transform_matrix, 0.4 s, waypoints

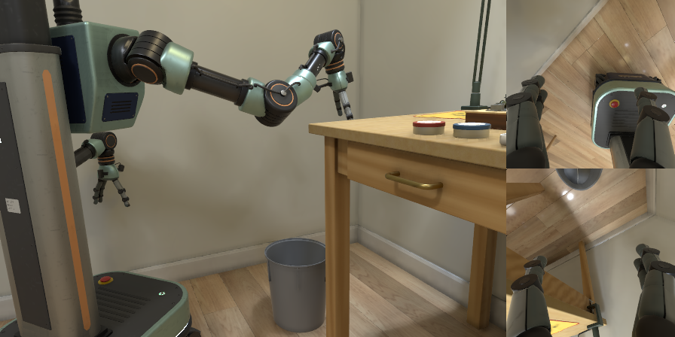R 558 -605 759, 22 -19 -96, 93 34 15, 126, tips 0 -75 145, 12 73 146, -12 74 146. L 329 238 466, 0 0 -100, 0 -100 0, 126, tips 0 75 145, 12 -74 147, -12 -74 147. Camera -653 -830 855, 88 42 -21, 42 -91 -5
right matrix: -0.297 0.929 0.222 0.558 0.921 0.340 -0.193 -0.605 -0.254 0.147 -0.956 0.759; gripper: 0.126; thumb: 0.000 -0.075 0.145; index: 0.012 0.073 0.146; middle: -0.012 0.074 0.146
left matrix: 1.000 0.000 -0.002 0.329 0.000 -1.000 0.002 0.238 -0.002 -0.002 -1.000 0.466; gripper: 0.126; thumb: 0.000 0.075 0.145; index: 0.012 -0.074 0.147; middle: -0.012 -0.074 0.147

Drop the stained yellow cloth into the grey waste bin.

right matrix: -0.468 0.837 0.285 0.504 0.786 0.541 -0.300 -0.740 -0.405 0.083 -0.911 0.839; index: 0.012 0.074 0.146; middle: -0.012 0.074 0.147
left matrix: 1.000 0.000 -0.001 0.329 0.000 -1.000 0.001 0.238 -0.001 -0.001 -1.000 0.466
